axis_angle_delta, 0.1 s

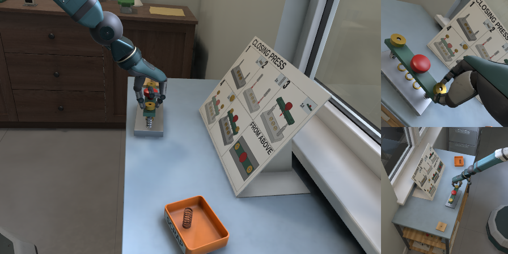R 629 -133 98, 0 0 -100, 97 -25 0, 14, tips 14 26 125, 16 65 125, 6 44 70. Camera 287 -837 502, 49 71 -51, 85 -51 10

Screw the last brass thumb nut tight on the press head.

position: 0.0 0.0 0.0; rotation: -0.59 0.51 -0.63 0.2; gripper: 1.7; thumb: 0.2 -0.4 0.0; index: -0.1 0.4 0.0; middle: 0.0 0.0 0.0
